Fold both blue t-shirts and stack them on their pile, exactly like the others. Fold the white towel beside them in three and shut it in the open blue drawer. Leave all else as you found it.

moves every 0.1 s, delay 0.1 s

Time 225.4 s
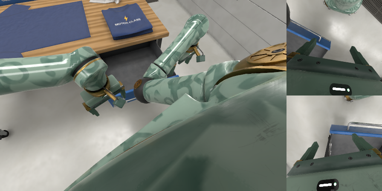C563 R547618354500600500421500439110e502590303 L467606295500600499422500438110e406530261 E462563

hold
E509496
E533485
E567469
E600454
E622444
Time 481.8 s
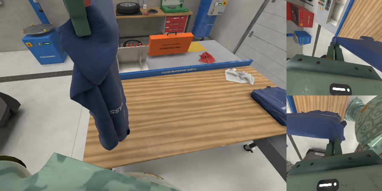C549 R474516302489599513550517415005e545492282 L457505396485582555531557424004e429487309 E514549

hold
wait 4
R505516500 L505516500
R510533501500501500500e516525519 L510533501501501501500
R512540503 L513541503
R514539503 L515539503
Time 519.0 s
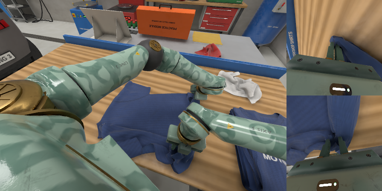C549 R533618288500600500595500470027e592546250 L572622367508581559490559420004e503545333 E543549

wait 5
R499500499
hold
hold
R500501500
hold
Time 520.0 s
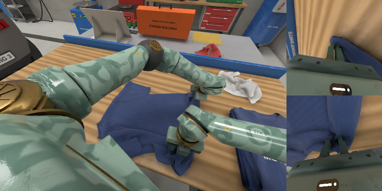C549 R533619288500600500595500470027e592548250 L572622367508581559490559420004e503545333 E543549

hold
hold
hold
R500501499
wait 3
R499500500
hold
R500501500
hold
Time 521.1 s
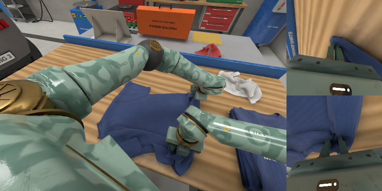C549 R533620288500600500595500470027e592548250 L572622367508581559490559420004e503545333 E543549

hold
hold
R499500499
R499501499
hold
R500500500
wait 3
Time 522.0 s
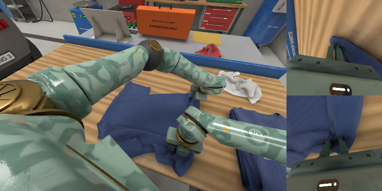C549 R533621288500600500595500470027e592548250 L572622367508581559490559420004e503545333 E543549

hold
hold
hold
R500501499
hold
hold
hold
R499501500
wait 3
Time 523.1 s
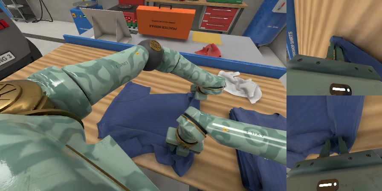C549 R533621288500600500595500470027e591549250 L572622367508581559490559420004e503545333 E543549

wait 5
R500501500
hold
hold
R500500499
hold
R500501499
hold
hold
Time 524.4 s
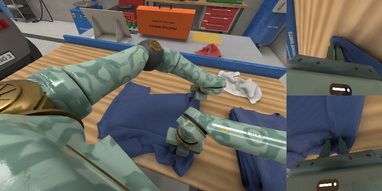C549 R533622288500600500595500470027e591549250 L572622367508581559490559420004e503545333 E543549

hold
R500500500500500500496
R499500500
R498500500500500500494
R498501500
R498501500500500500497
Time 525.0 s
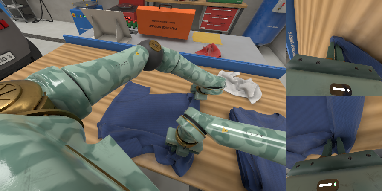C549 R533622288500600500595500470017e591549250 L572622367508581559490559420004e503545333 E543549

R497500501
R497500501500500500495
R498501500
R498501500
R498500500500500501497
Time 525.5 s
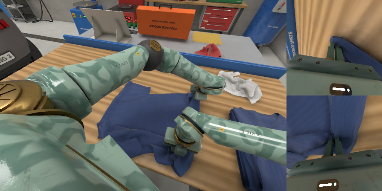C549 R532622288500600500595500470009e590549251 L572622367508581559490559420004e503545333 E543549

R497500500
hold
R497501500
hold
R499500500500500500490
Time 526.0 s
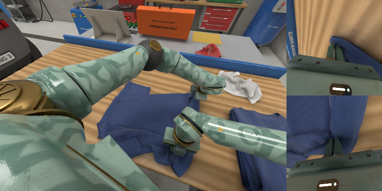C549 R531622288499600500595501470006e590550251 L572622367508581559490559420004e503545333 E543549

hold
R499501500
hold
hold
R500498499
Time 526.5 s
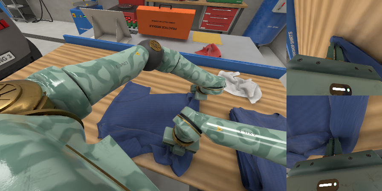C549 R530623289499600500595500470005e589550251 L572622367508581559490559420004e503545333 E543549

R502490498
R505482497
R506478497500500499500
R506477497
R506476497
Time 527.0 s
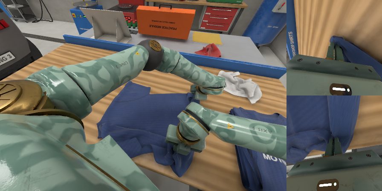C549 R532615287500600500595500470005e592546250 L572622367508581559490559420004e502545333 E543549

R507476496
R508479493
R510482490
R511483489
R512483489
